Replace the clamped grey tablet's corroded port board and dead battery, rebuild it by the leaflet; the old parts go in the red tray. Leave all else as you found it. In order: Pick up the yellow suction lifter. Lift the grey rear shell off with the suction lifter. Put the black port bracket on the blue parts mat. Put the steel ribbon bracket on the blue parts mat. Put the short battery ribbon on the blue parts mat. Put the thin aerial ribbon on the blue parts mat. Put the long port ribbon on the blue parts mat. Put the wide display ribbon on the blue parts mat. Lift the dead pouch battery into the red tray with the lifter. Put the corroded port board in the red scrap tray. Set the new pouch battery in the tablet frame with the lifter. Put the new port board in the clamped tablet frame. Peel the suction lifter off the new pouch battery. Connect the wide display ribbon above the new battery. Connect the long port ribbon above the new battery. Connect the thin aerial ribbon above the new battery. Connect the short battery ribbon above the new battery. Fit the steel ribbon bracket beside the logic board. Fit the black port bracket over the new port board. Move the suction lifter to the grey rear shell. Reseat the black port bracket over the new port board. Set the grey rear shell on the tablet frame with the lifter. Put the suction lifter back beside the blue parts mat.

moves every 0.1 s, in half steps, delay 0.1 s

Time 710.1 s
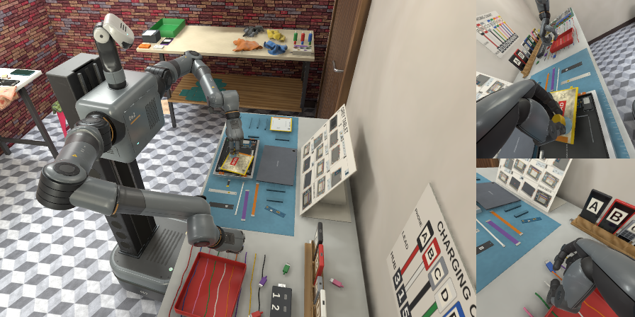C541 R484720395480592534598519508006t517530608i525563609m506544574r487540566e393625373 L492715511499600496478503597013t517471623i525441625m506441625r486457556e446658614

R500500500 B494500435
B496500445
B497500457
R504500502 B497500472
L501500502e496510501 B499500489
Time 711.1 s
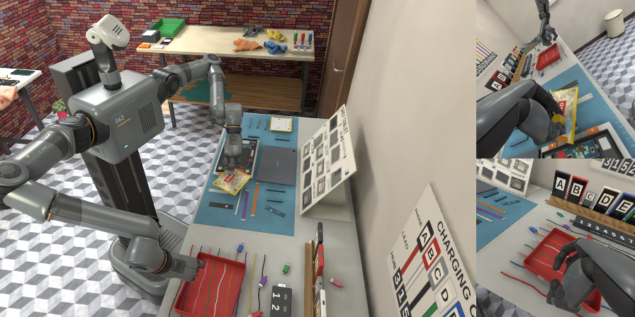C541 R460720378487592537598519489006t517530608i525563609m506544574r487540566e367625374 L490715491499600497497503600013t517471623i525441625m506441625r486457556e464656601

hold
L500498500
hold
hold
R516500473 L495500470500498500500
R534500446 L490500437500496500500
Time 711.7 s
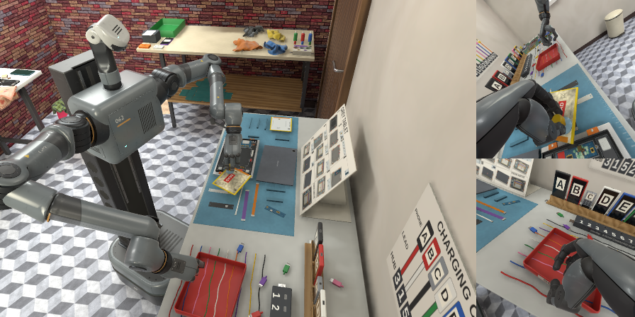C541 R461720376487592537598518489006t517530608i525563609m506544574r487540566e368626374 L489715488499600497496503600013t517471623i525441625m506441625r486457556e466658599

R543502431 L490500413499494498500
R545502427 L488500402497492499500
R539500436 L482498397497492499500
R530500451 L480498398499492498500
R516498473 L481498400499492498500
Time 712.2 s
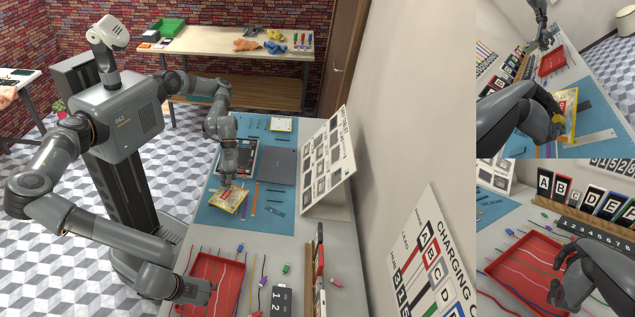C541 R472720359487592537598519489006t517530608i525563609m506544574r487540566e380634373 L485715462499600496489504599013t517471623i525441625m506441625r486457556e477680577

R505498489 L483500398497492499500
R499500498499500498500 L484500400497492499500
R498500501 L483500401497492499500
L484500400497492499500
L484500400497492499500
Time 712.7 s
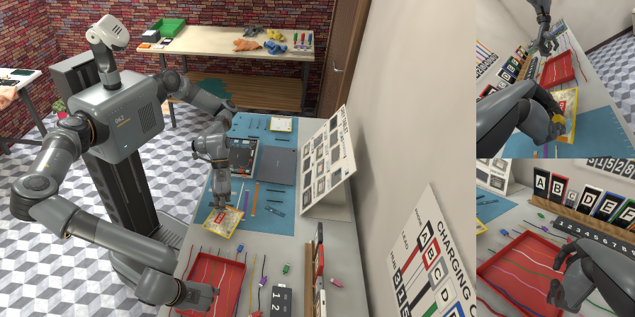C541 R472720357487592537598518489006t517530608i525563609m506544574r487540566e381635373 L481716434500600495482504598013t517471623i525441625m506441625r486457556e483690547

L484500400497492499500
R501500502 L487500401497492499500
R500500500e504494502 L486500399497492499500
L486500399497492499500
L486500399497492499500
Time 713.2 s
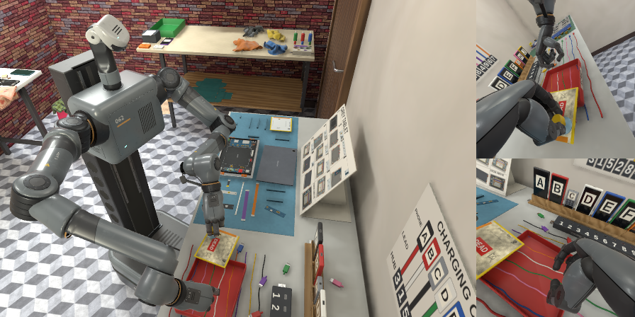C541 R473721357487592537598518489006t517530608i525563609m506544574r487540566e382634374 L476716405500600495475505597013t517471623i525441625m506441625r486457556e480689519

L485500402497492499500
L487500401497492499500
L489502407496492501500
L491508429496492501500
L495512453
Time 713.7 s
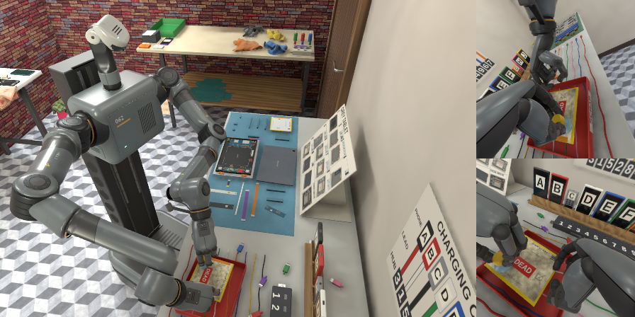C541 R472721357487592537598518489006t517530608i525563609m506544574r487540566e382634374 L472717380501600494468506595013t517471623i525441625m506441625r486457556e470682496

L502508477
hold
R501498502
hold
hold
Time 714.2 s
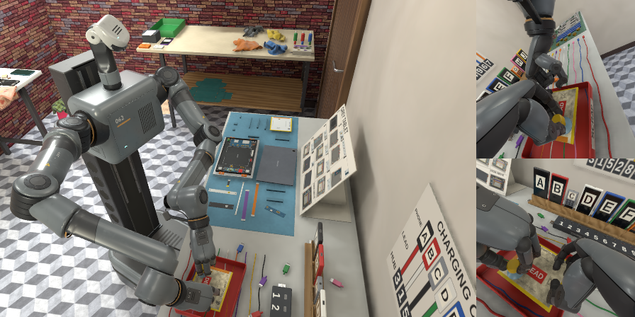C541 R473720357487592537598518489006t517530608i525563609m506544574r487540566e382634374 L472718377501600493468507594013t517471623i525441625m506441625r486457556e469681493

R498500501
hold
hold
L501500502
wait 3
R503518508t500496500i500504500 L503514501
R504536517 L504530502
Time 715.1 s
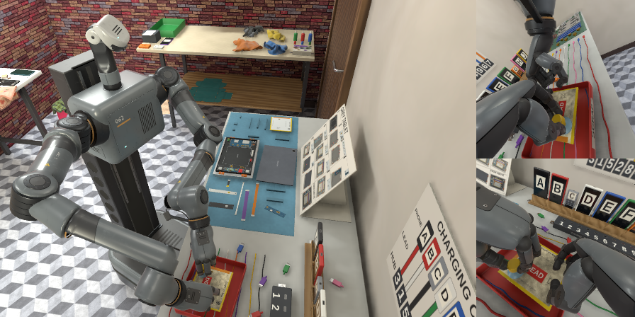C541 R473721357487592537598518489006t517530608i525563609m506544574r487540566e382635374 L473718377501600493468507594013t517471623i525441625m506441625r486457556e468682493

R503546522 L503534501
R501548523 L500530500
R500542522 L500522500502500499500
R499534517 L500514500503500501500
R500524514 L500508500504500502500
